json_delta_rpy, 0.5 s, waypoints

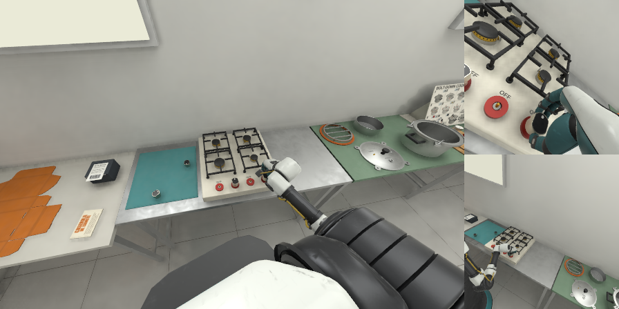R 376 -383 99, 0 0 -100, 96 -28 0, 31, tips 16 23 124, 24 69 125, 6 68 125, -10 43 56, -22 42 51. Base. Head -26 49. Camera 60 -39 760, 59 -28 -75, -44 -90 0

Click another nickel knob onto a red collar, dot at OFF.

{"arm": {"position": {"x": -0.7, "y": 0.9, "z": -9.1}, "grip": 0.16, "thumb": {"thumb_x": 1.3, "thumb_y": 21.0, "thumb_z": -6.0}, "index": {"index_x": -1.5, "index_y": -10.4, "index_z": -2.7}, "middle": {"middle_x": -0.3, "middle_y": -10.3, "middle_z": -3.5}, "ring": {"ring_x": -0.5, "ring_y": -0.5, "ring_z": 0.8}, "little": {"little_x": 0.6, "little_y": -0.4, "little_z": 0.3}}, "base": {"forward": -0.1, "left": -0.1, "turn_left": 0.0}}
